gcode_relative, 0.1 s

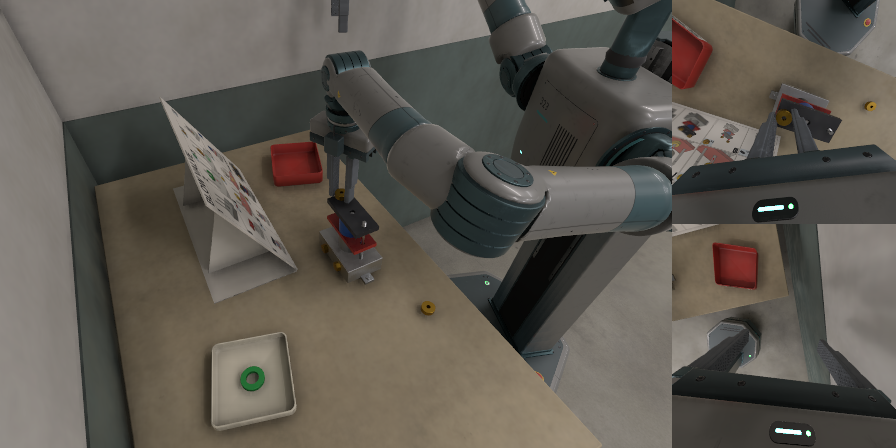R 522 -501 347, 0 0 -100, 0 -100 0, 128. L 590 19 159, 0 0 -100, -75 66 0, 28. Base. Camera 705 638 694, -12 -70 -71, -99 15 2

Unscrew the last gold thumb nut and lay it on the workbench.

T2 G91 G1 X0.0 Y0.0 Z0.0 A-0.1 B0.0 C12.4 S20.9
